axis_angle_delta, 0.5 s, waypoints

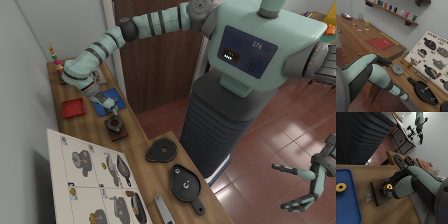R 512 -263 60, 0 1 -100, -32 95 1, 11, tips 13 27 105, 20 50 106, 6 51 105. L 340 321 154, 54 -71 -45, -72 -67 19, 81, tips 13 10 103, 18 -89 104, 3 -89 105. Base. Camera 682 184 601, -50 -42 -76, -71 70 8

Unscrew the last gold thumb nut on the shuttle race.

right position: -0.1 0.2 0.0; rotation: -0.08 -0.03 1.00 6.8; gripper: 1.4; thumb: 0.0 -0.3 0.0; index: 0.0 0.2 0.0; middle: 0.0 0.2 0.0
left position: -0.1 0.1 0.0; rotation: -0.98 -0.09 -0.20 0.1
base: 0.0 0.0 0.0
